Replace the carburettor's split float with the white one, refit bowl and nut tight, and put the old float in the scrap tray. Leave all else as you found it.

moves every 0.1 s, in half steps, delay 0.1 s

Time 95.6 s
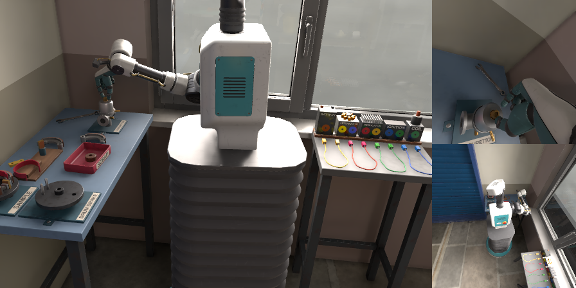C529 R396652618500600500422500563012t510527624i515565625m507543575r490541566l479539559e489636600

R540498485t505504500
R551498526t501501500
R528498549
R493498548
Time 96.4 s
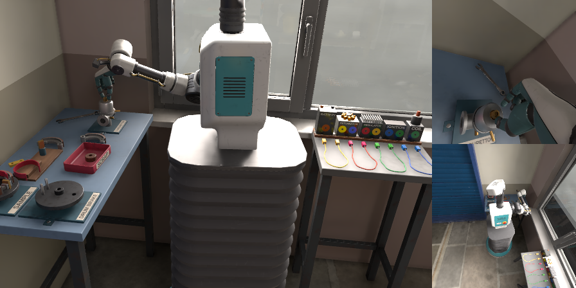C529 R396652618500600500422500563012t510527624i515565625m507543575r490541566l479539559e489636600

R542496485t506505499
R553498526t501501500
R539498537
R525498523
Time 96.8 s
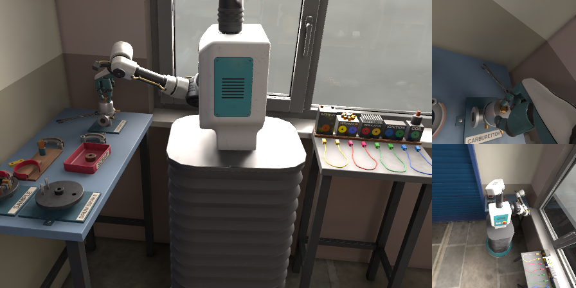C529 R399652613499600500422499562012t516529624i516569626m507543575r490541566l479539559e494635602

hold
hold
hold
hold
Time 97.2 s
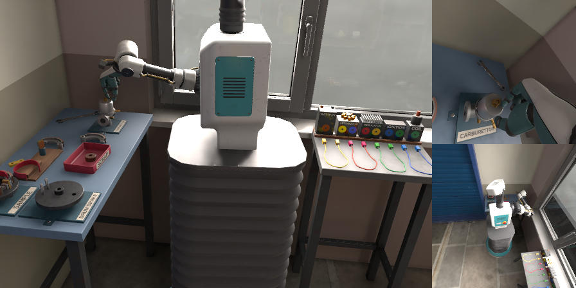C529 R402652617500600500422500563010t515529625i515565625m507543575r490541566l479539559e498630608

hold
R500498500
hold
R498498498
